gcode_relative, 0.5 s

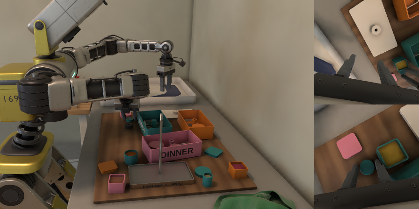R 318 267 809, 12 44 -89, 97 -26 0, 42. L 511 370 924, 0 0 -100, -66 -76 0, 56. Base. Camera 260 -951 1310, 15 93 -34, 99 -15 2

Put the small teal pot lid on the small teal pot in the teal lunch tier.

T1 G91 G1 X-0.1 Y-0.2 Z-0.5 A-0.5 B0.0 C0.0 S5.1
